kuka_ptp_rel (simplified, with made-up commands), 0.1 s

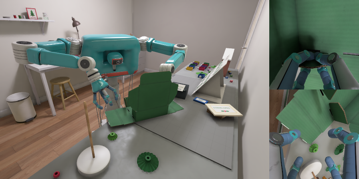R joints 79 61 -77 112 -104 56 -114, 505 -156 114, 35 33 -88, 92 3 38, 69, tips 0 -41 123, 42 0 123, 0 41 123, -42 0 123. L joints 77 48 -79 92 -103 65 -74, 543 163 40, 23 -14 -96, -72 -69 -7, 1, tips 0 7 123, 7 0 122, 0 -7 122, -7 0 123. Torso joints 383. Base. Camera 1085 -282 464, -82 38 -43, 42 91 2

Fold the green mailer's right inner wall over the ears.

R: PTP_REL {A1 -1.36, A2 0.40, A3 -0.43, A4 0.08, A5 -1.29, A6 -1.22, A7 -0.66}
L: PTP_REL {A1 -0.02, A2 0.01, A3 0.00, A4 -0.04, A5 0.02, A6 -0.03, A7 -0.06}
L: GRIP(0.0)
